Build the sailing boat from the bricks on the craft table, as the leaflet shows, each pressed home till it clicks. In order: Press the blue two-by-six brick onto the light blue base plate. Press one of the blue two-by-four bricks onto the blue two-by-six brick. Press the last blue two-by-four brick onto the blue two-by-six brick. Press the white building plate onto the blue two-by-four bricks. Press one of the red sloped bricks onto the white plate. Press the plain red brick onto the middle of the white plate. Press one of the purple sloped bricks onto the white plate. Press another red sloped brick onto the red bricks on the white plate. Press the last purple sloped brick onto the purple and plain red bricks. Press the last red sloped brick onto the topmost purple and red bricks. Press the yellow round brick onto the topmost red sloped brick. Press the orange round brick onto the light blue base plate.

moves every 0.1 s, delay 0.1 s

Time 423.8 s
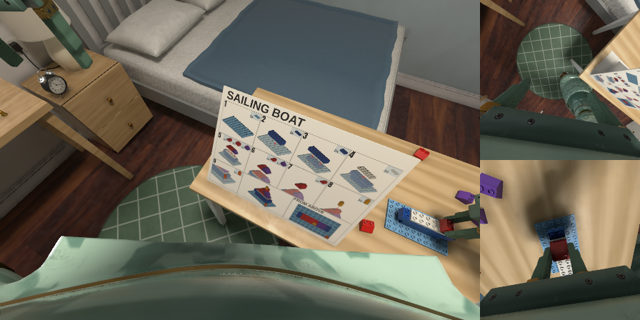C562 R636626267495600499454497411031e637528210 L423549320501600501600499495110e374515270

R500507500501500498500
R500510500
R500511500
R501506500
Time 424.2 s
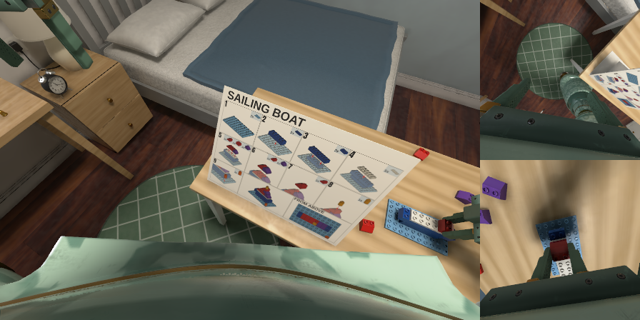C562 R636627267501600500454501411031e637528211 L423549320501600501600499495110e374515270

R501503500
R500502500
R500502500
hold
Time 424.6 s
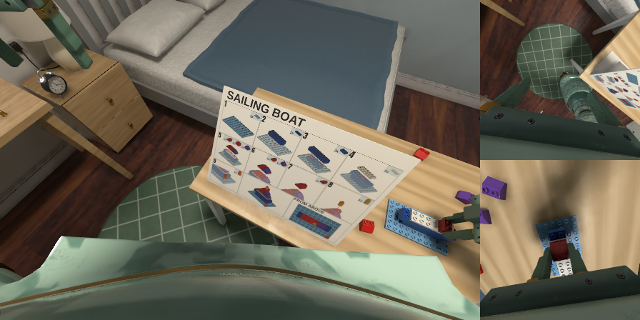C562 R636627267500600500454501411031e637527210 L423549320501600501600499495110e374515270

hold
R500502500500500500511
hold
hold
hold
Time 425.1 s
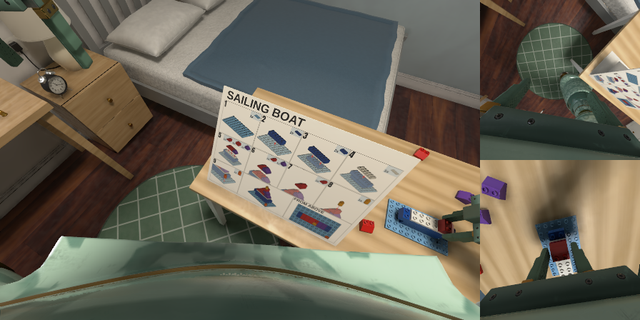C562 R636627267500600500454501411042e637527211 L423549320501600501600499495110e374515270

R500499500
R500491500
R501480501
R503467506e494492484
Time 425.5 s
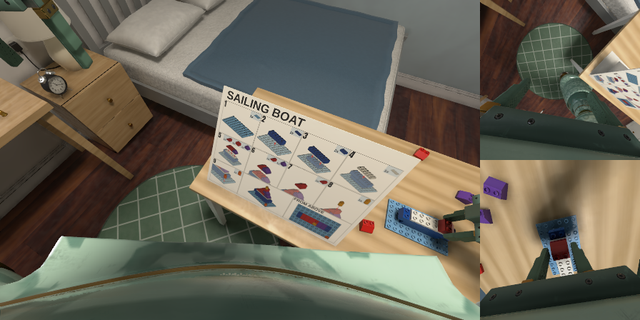C562 R636627267500600500454500411042e637527210 L423549320501600501600499495110e374515270

R507459513
R513469524
R517485532
R515497528
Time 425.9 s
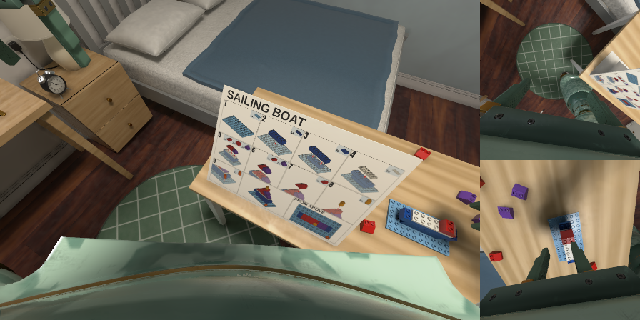C562 R639611271501600501454501411042e636524207 L423548320501600501600499495110e374514270

R510502518
R505503509
R502503504
R501502502
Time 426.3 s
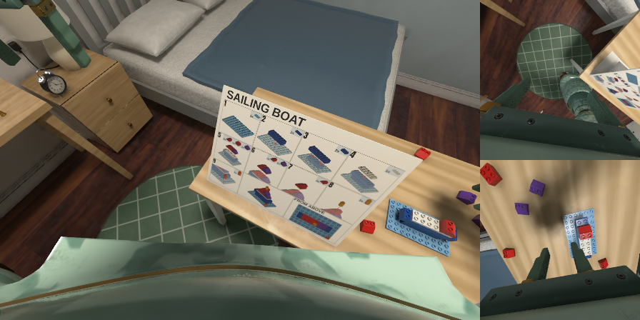C562 R644609281500600500454500411042e638528214 L423548320501600501600499495110e374514270

hold
hold
hold
B499498500
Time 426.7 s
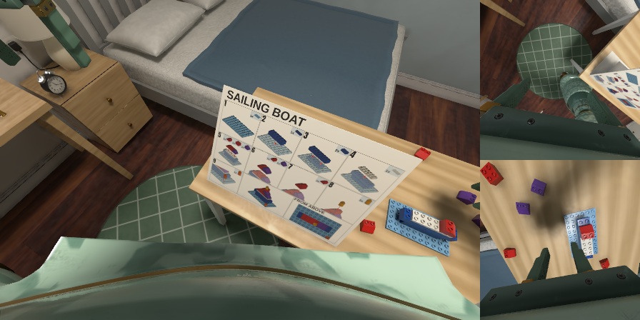C562 R644609282500600500454500411042e638528215 L423548320501600501600499495110e374514270

B496494502
B492488504
B487481505
B483475507
